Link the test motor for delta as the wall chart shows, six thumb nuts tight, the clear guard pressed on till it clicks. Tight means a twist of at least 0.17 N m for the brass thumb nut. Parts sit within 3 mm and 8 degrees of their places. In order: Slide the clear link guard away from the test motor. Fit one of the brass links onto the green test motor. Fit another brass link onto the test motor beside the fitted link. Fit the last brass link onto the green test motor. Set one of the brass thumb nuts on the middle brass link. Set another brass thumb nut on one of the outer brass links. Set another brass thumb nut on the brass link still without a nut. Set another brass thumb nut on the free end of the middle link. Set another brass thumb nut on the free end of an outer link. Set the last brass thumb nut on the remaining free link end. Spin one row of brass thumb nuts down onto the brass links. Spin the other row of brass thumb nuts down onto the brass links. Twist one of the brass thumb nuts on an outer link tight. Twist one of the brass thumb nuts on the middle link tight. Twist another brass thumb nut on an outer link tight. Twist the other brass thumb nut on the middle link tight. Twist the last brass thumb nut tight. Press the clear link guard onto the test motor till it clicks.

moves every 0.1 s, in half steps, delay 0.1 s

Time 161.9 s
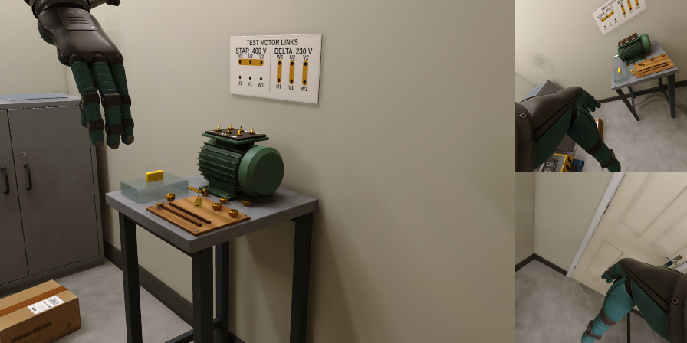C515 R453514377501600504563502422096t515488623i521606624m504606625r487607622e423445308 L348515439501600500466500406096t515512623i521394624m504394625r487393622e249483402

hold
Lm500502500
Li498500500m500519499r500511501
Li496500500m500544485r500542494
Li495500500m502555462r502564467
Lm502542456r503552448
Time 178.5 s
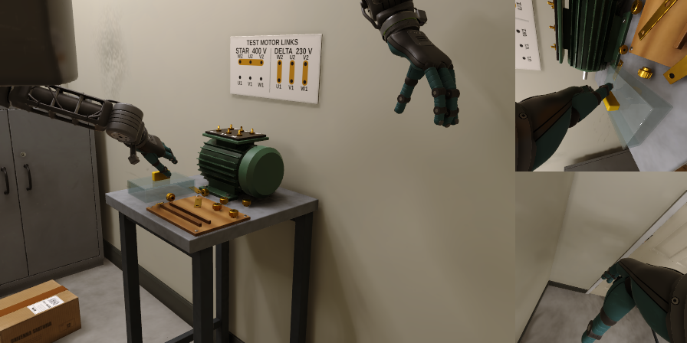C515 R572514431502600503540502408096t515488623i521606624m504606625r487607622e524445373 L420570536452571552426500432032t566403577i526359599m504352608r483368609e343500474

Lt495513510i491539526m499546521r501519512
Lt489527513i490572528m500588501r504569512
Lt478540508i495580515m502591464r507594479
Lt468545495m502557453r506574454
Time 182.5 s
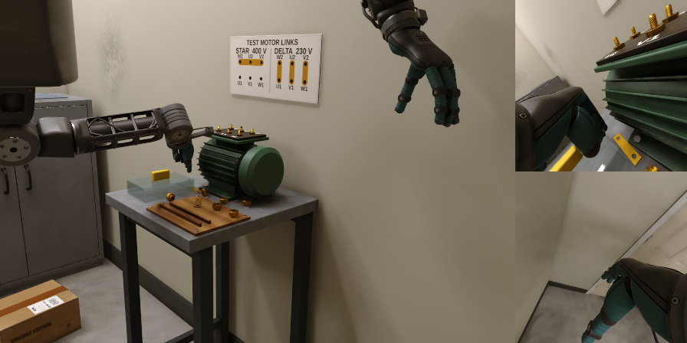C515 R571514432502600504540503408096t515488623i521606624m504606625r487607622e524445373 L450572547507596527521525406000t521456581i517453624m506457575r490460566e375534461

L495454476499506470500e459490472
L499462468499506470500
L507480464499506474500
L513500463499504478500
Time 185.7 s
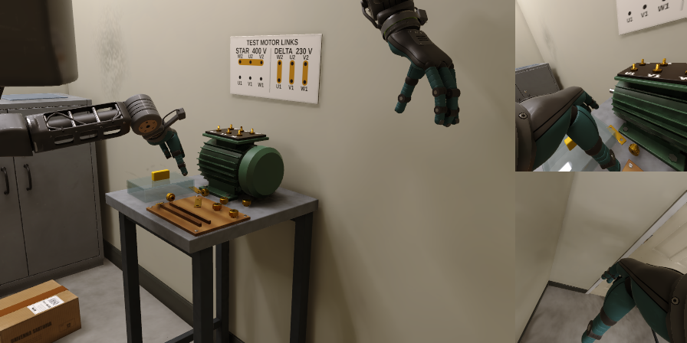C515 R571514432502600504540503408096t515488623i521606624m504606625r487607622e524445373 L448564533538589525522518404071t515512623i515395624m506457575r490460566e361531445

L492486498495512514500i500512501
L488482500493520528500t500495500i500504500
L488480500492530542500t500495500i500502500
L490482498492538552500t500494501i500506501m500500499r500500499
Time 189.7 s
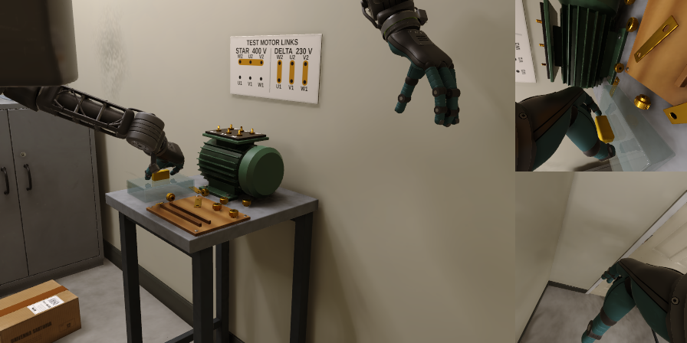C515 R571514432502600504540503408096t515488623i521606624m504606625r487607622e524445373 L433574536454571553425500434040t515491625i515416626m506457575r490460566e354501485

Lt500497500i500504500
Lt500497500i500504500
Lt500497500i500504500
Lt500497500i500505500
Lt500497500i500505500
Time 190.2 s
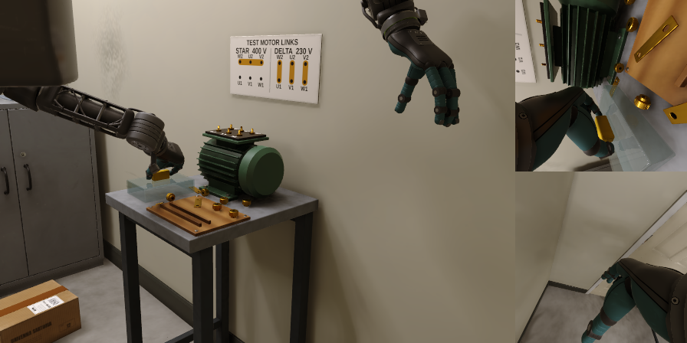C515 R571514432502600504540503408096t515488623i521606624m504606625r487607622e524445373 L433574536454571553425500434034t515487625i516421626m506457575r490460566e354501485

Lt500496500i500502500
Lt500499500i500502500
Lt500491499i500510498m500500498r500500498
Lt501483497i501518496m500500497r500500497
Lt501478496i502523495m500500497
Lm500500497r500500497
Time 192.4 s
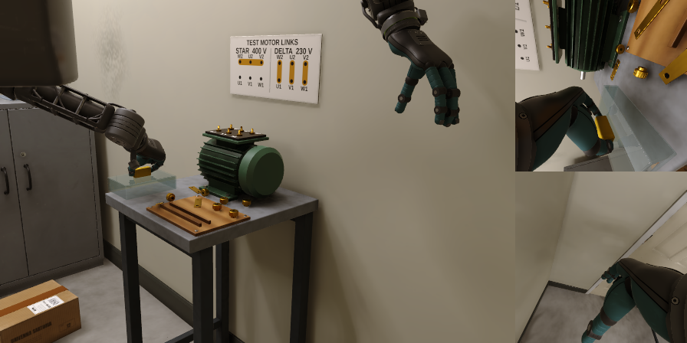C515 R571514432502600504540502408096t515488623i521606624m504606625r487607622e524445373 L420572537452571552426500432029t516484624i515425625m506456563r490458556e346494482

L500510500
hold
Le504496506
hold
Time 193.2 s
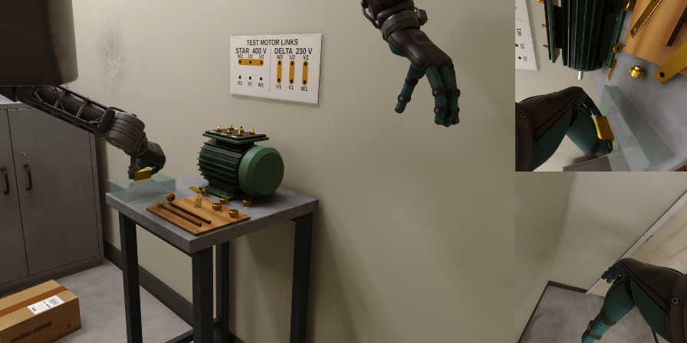C515 R571514432502600504540503408096t515488623i521606624m504606625r487607622e524445373 L420574537452571552426500432030t514484624i515425625m506455562r490457555e346494482

Lt500503500i499497500
Lt500505500i500495500
Lt501516500i500482500m500501505r500502504
Lt501513500i501484500m500502507r500503506
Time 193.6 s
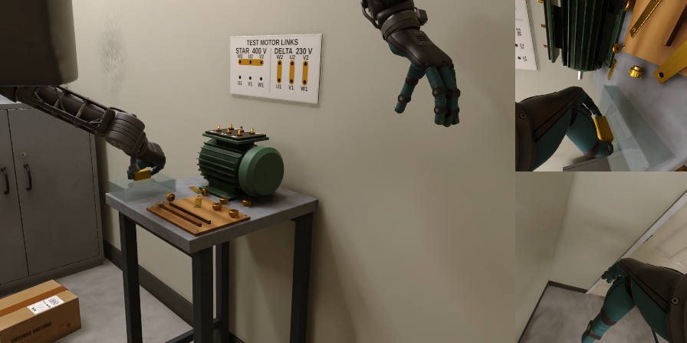C515 R571514432502600504540502408096t515488623i521606624m504606625r487607622e524445373 L420574536452571552426500432034t514488624i514422625m506455562r490457555e346494482

Lt501508500i501490500m500501508r500502508
Lm500500506
Lm500500505r500500504
Lr500500503
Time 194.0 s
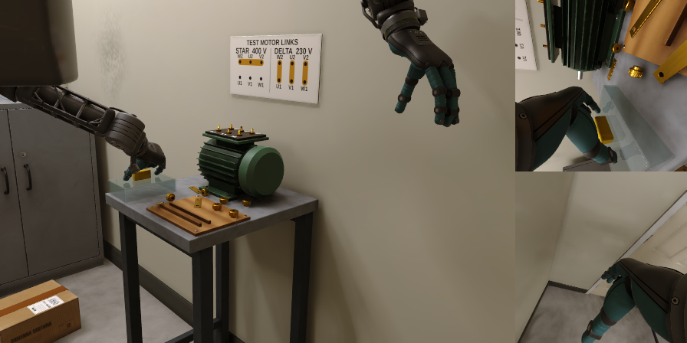C515 R571514432502600504540502408096t515488623i521606624m504606625r487607622e524445373 L420574536452571552426500432053t515500624i515407626m506456571r490460563e347494482

hold
L500498500
L504486496
L508474492
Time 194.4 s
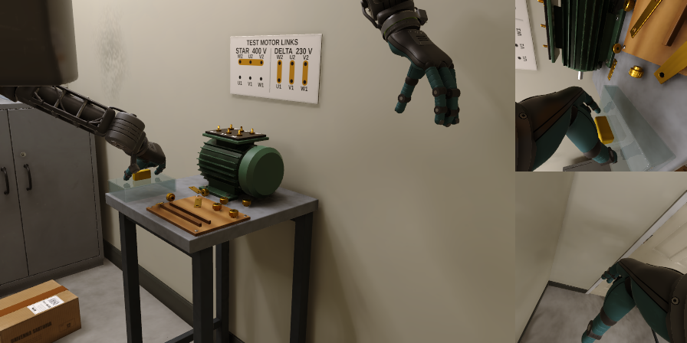C515 R571514432502600504540503408096t515488623i521606624m504606625r487607622e524445373 L420574536452571552426500432053t515500624i515407626m506457574r490460566e346494482

L522468495
L536466501
L540472504
L532482503
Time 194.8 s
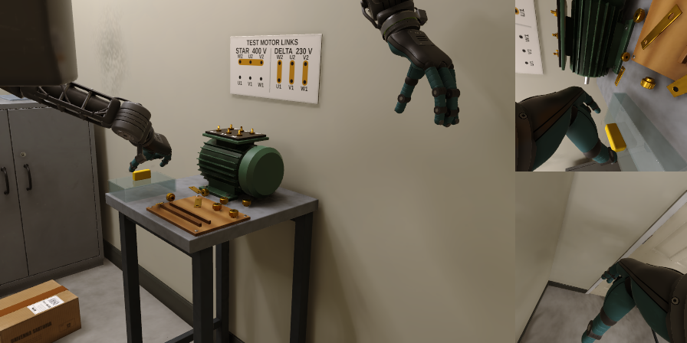C515 R571514432502600504540502408096t515488623i521606624m504606625r487607622e524445373 L425567536452571552426500432053t515500624i515407626m506457574r490460566e348494484

L516492501e515498515
Le506494510
hold
L500500500
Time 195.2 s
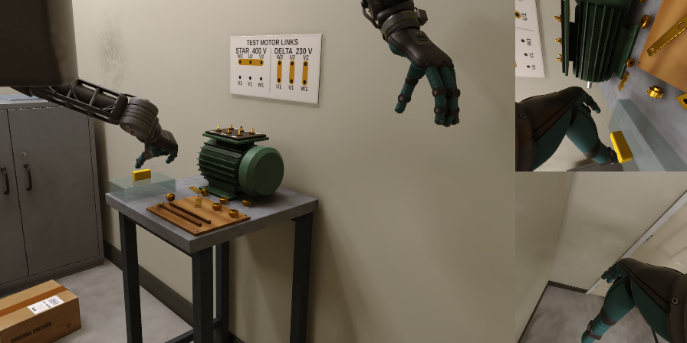C515 R571514432502600504540502408096t515488623i521606624m504606625r487607622e524445373 L428566536452571552426500432053t515500624i515407626m506457574r490460566e350494487

hold
Lt517490502i501491498m500500506r500501501
Lt543468496i503479494m498490531r500500518
Lt556442479i508460481m497447551r497477546
Lt539424460i509462477m498403529r493426548
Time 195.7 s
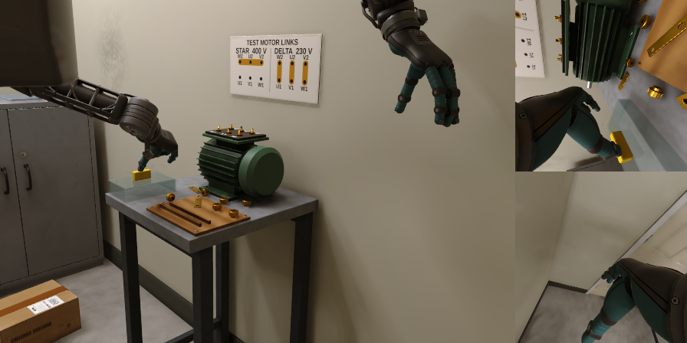C515 R571514432502600504540503408096t515488623i521606624m504606625r487607622e524445373 L428566536452571552426500432048t534490626i516398624m506457584r490461570e350494487

Lt499424453i508475481m500402495r493399514
Lt484451468r496420486
Lt484479488i502495495m501487492r500472487
Lt494498501i497508508m500507506r500497497
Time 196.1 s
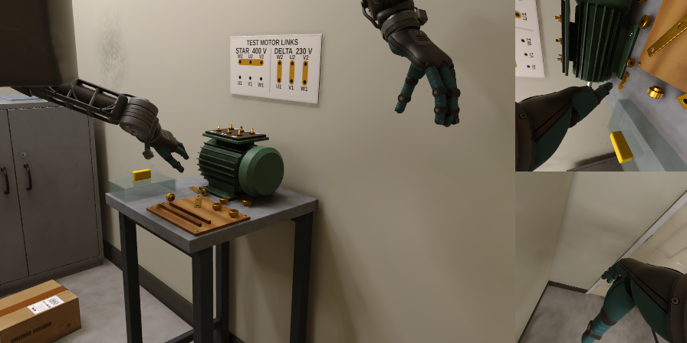C515 R571514432502600504540503408096t515488623i521606624m504606625r487607622e524445373 L428566536452571552426500432031t566402577i526361601m504352608r483366608e350494487

Lt496513509i491538525m499546520r500521512
Lt489527513i491570528m500588500r503569509
Lt478539508i495578515m502591464r507592475
Lt467545496i499557501m503557454r507571451
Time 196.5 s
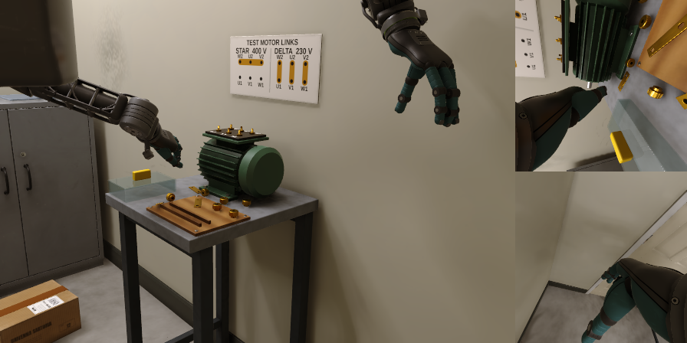C515 R571514432502600504540503408096t515488623i521606624m504606625r487607622e524445373 L428566536452571552426500432000t555410585i518394624m503400625r483389618e350494487

Lr504529454
Lt484518494m501503490r501504479
Lt495504497i500504499m500501494r500500493
L502500500t498502499m500500495
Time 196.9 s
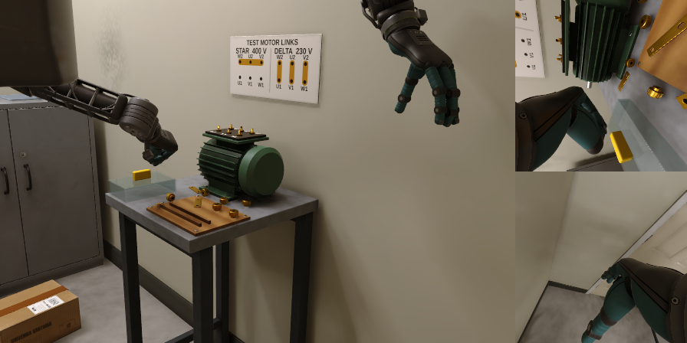C515 R571514432502600504540503408096t515488623i521606624m504606625r487607622e524445373 L428566536452571552426500432000t524454582i517450625m506457579r490460569e350494487

L510498506498496498500
L518494511496492492500
L525494513491484486500
L525496515489478480500
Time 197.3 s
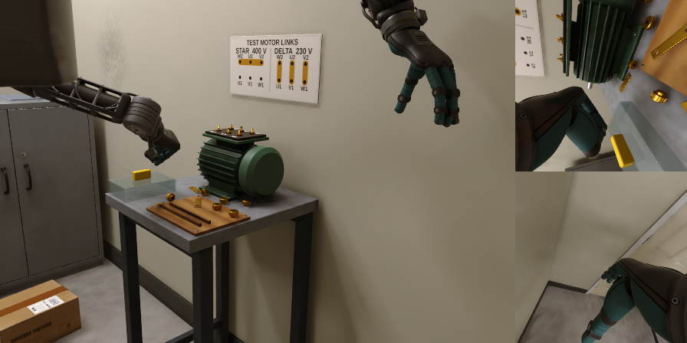C515 R571514432502600504540502408096t515488623i521606624m504606625r487607622e524445373 L431565537453573550428501430000t522456581i517452625m506457575r490460566e352495487

L525496515489476476500
L525496517489476474500
L523498517491474474500
L521500515491474472500
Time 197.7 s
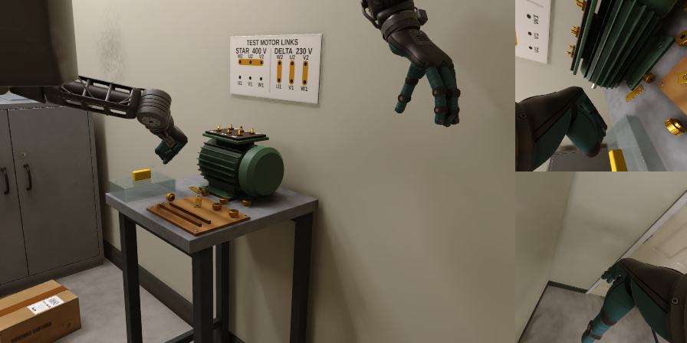C515 R571514432502600504540502408096t515488623i521606624m504606625r487607622e524445373 L436565540458583536442506419000t522456581i517452625m506457575r490460566e355502486

L519502513493476472500
L516504511495476472500e511528486
L516506511497476472500
L519506513497476470500
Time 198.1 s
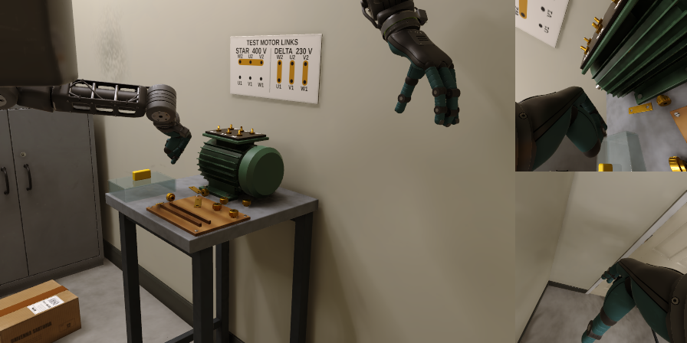C515 R571514432502600504540502408096t515488623i521606624m504606625r487607622e524445373 L441566542470592524460511409000t522456581i517452625m506457575r490460566e358509483

L518508511499476470500
L516510509501476470500
L516512509503476472500
L516516509505476472500
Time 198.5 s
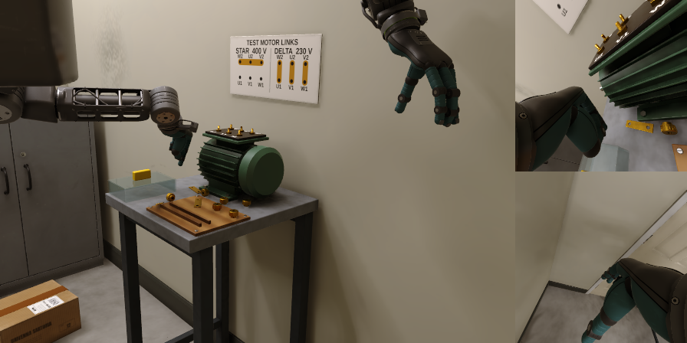C515 R571514432502600504540502408096t515488623i521606624m504606625r487607622e524445373 L445567545487597519480517403000t522456581i517452625m506457575r490460566e361517478

L516520509507478470500
L514524507507478472500
L510524508507480474500e515528471
L510524506507484478500
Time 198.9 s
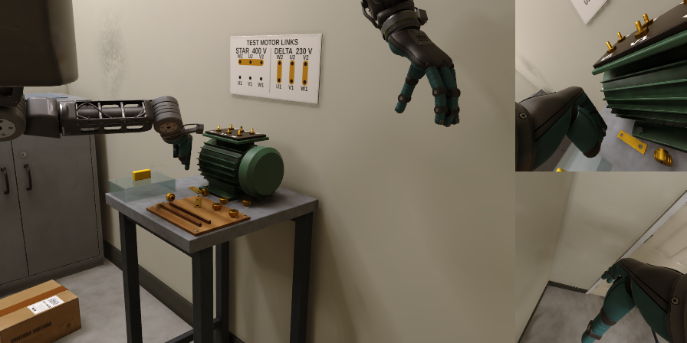C515 R571514432502600504540502408096t515488623i521606624m504606625r487607622e524445373 L449572547504597522501522403000t522456581i517452625m506457575r490460566e365524471

L504522504505490486500
L502518502504494492500
L502510502
L500504502
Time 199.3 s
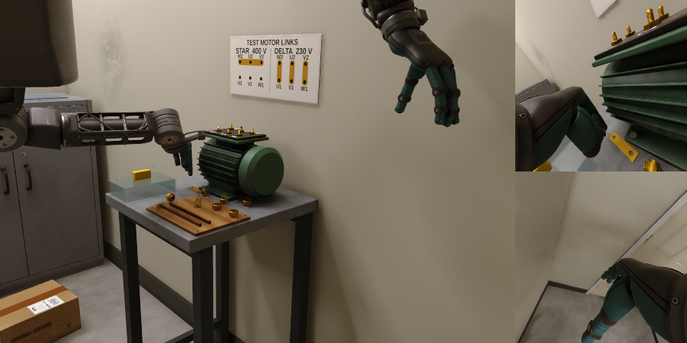C515 R571514432502600504540502408096t515488623i521606624m504606625r487607622e524445373 L451576548514595527512526404000t522456581i517452625m506457575r490460566e367528466

hold
hold
L500500500
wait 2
L502520502
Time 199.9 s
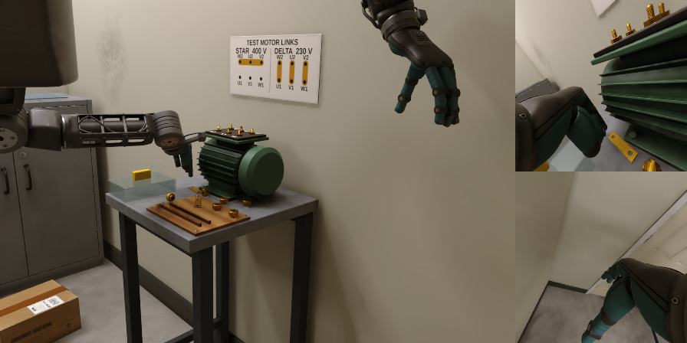C515 R571514432502600504540502408096t515488623i521606624m504606625r487607622e524445373 L451577548514595527512526404000t522456581i517452625m506457575r490460566e368529466

L504538506
L504538504
L502530502
L500522502
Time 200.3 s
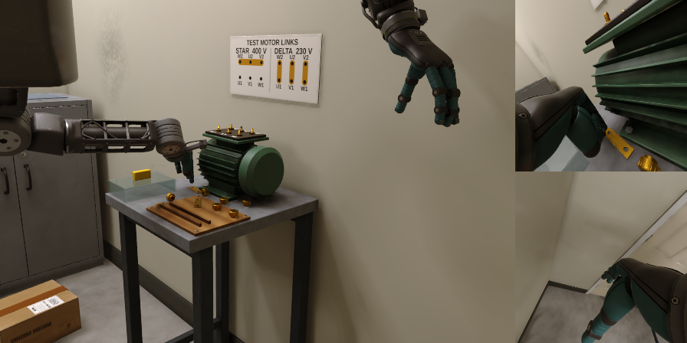C515 R571514432502600504540502408096t515488623i521606624m504606625r487607622e524445373 L451582549514595527512526404000t522456581i517452625m506457575r490460566e370530465

L500518502
hold
L500510498i500499500
hold
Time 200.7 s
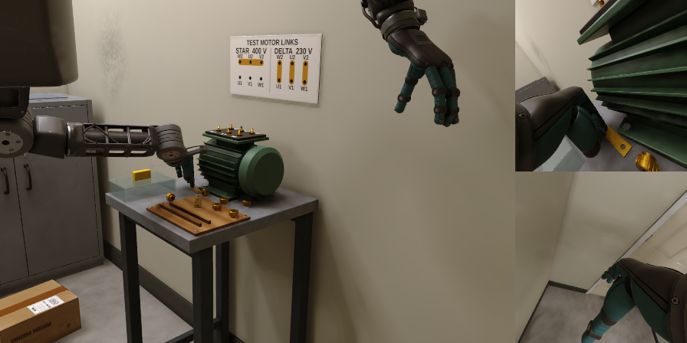C515 R571514432502600504540503408096t515488623i521606624m504606625r487607622e524445373 L451585550514595528512526404000t522456581i517453624m506457575r490460566e371531465

hold
L496508500
L492508504i500499501e496494506
L486508511e494492510
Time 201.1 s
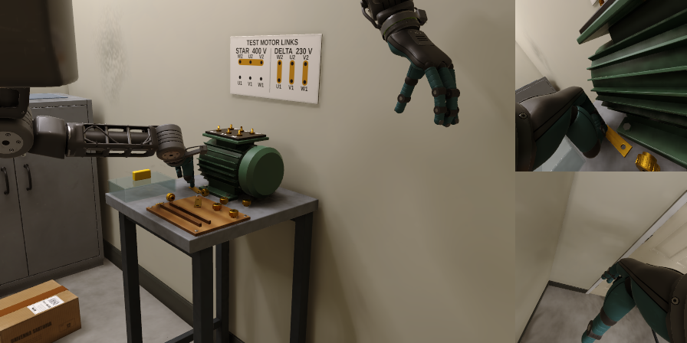C515 R571514432502600504540503408096t515488623i521606624m504606625r487607622e524445373 L451585550514595528512526404000t522456581i518454624m506457575r490460566e371531465

L483508517e494492508
L479508521i499496502e496494508
L479508523e496494510
L481504525500498500500i499496501e496492510
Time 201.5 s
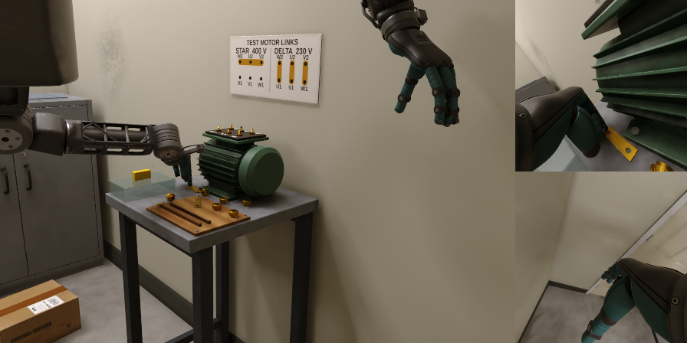C515 R571514432502600504540503408096t515488623i521606624m504606625r487607622e524445373 L449585554514595528512526404000t522456581i518455624m506457575r490460566e370529467

L479504527i499494502
L479504527i499495502
L479504527i499494502
L481506525i499494502
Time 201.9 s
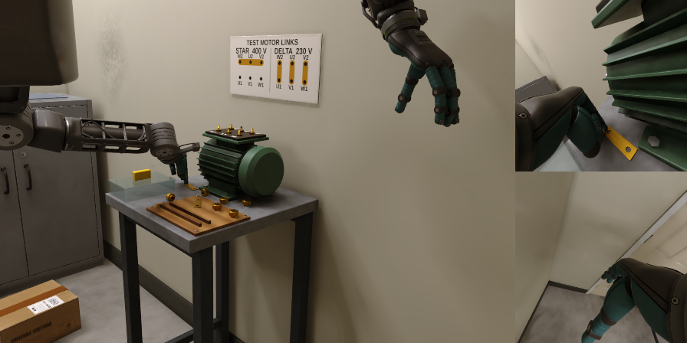C515 R571514432502600504540503408096t515488623i521606624m504606625r487607622e524445373 L445585559514595528513526404000t522456581i517453624m506457575r490460566e369527469

L483504521i499495502
L485504517i499495501
L487502515
L490498508i499495501
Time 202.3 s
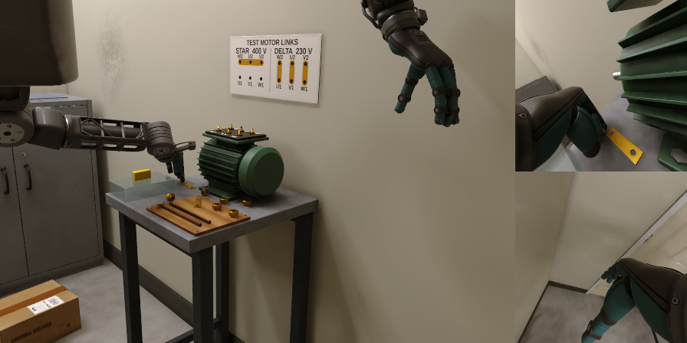C515 R571514432502600504540503408096t515488623i521606624m504606625r487607622e524445373 L442585564514595528513526404000t522456581i517450625m506457575r490460566e368526471

L496492504i499499501
L500480500i500499501
L502468500i500502500
L500462500i501505499e484484511
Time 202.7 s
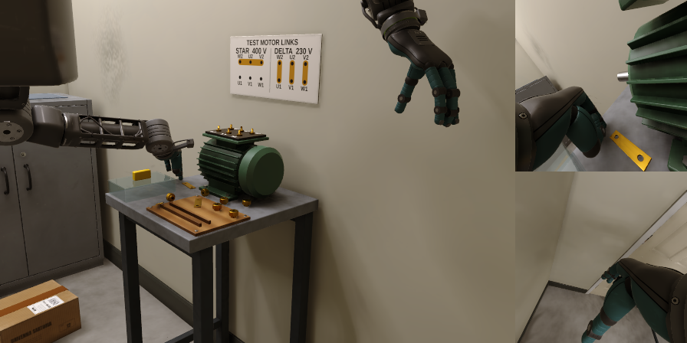C515 R571514432502600504540502408096t515488623i521606624m504606625r487607622e524445373 L441584565514595528513526404000t522456581i516447626m506457575r490460566e368525471

L498460500
L500474500
L500490500
hold
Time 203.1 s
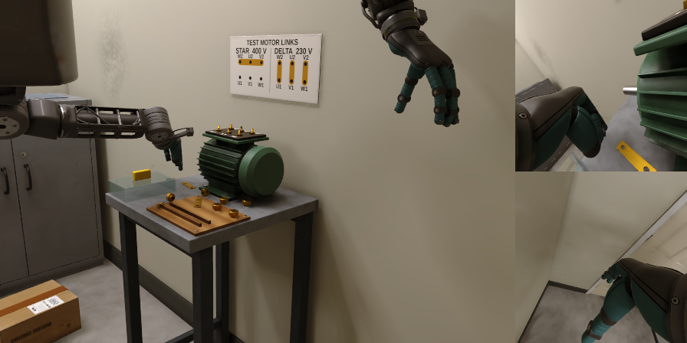C515 R571514432502600504540503408096t515488623i521606624m504606625r487607622e524445373 L440576565514595528513526404000t522456581i517453624m506457575r490460566e365523473

hold
hold
Lt499500502i499496501
Lt499501515i498482504
Lt496517537i497461504
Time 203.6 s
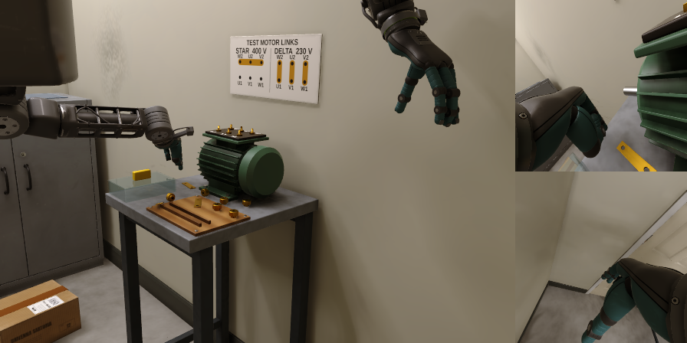C515 R571514432502600504540503408096t515488623i521606624m504606625r487607622e524445373 L440576565514595528513526404000t521456581i517453624m506457575r490460566e365523473

Lt495546541i498450500
Lt495551527i499458496
Lt497540506
Lt499519497i501490497
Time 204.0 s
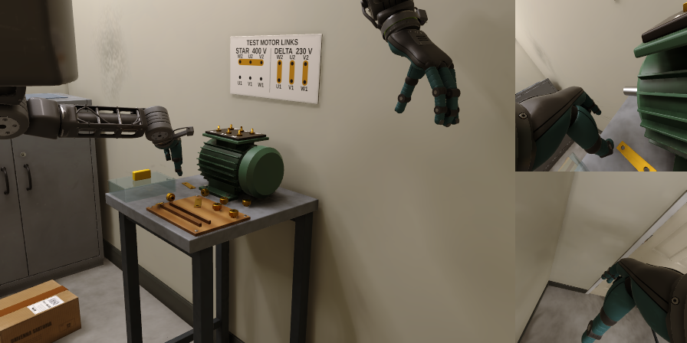C515 R571514432502600504540502408096t515488623i521606624m504606625r487607622e524445373 L440576565514595528513526404048t516494626i515404627m506457575r490460566e365523473

hold
hold
L502492498498504502500t500493501i500504501
L502484496494508506500t500484501i499512501
